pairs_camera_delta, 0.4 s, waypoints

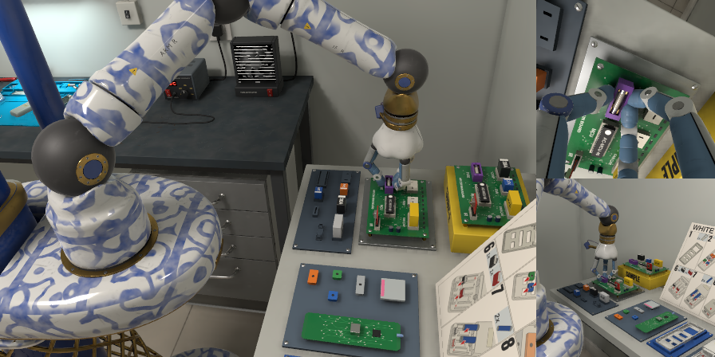R 252 8 958, 9 74 66, 94 15 -30, 8, tips 0 -20 146, 9 4 144, -2 6 141. Base. Camera 629, -11 -80 -59

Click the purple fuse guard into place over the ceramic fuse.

position x=+0 y=+6 z=+6 rotation rx=-0.3 ry=-0.1 rz=+0.0 grip=-8 thumb thumb_x=+0 thumb_y=+16 thumb_z=-7 index index_x=-16 index_y=-8 index_z=-10 middle middle_x=+7 middle_y=-7 middle_z=-6 | base forward=+0 left=+0 turn_left=+0.0
